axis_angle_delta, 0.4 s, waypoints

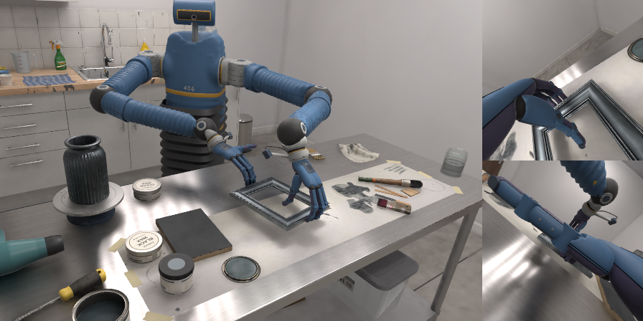R 738 416 33, 16 39 -91, 57 71 41, 72, tips 143 16 43, 23 103 144, 6 102 142, -11 105 138. L 920 624 62, 5 -12 -99, -57 -82 7, 80, tips 15 6 142, 24 -88 142, 6 -89 142, -10 -89 137. Camera 1889 615 647, -90 -16 -42, -20 98 6

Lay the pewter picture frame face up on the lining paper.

right position: -4.0 9.3 -0.1; rotation: -0.05 -0.03 -1.00 4.7; gripper: 8.0; thumb: 0.0 0.0 0.0; index: 0.0 0.9 -0.2; middle: 0.0 0.9 0.0; ring: 0.0 0.6 0.0
left position: -2.4 6.7 -0.2; rotation: -0.03 -0.05 -1.00 4.9; gripper: 6.5; thumb: 0.0 0.0 0.0; index: -0.1 0.8 0.0; middle: -0.1 1.0 -0.1; ring: 0.0 0.6 -0.1
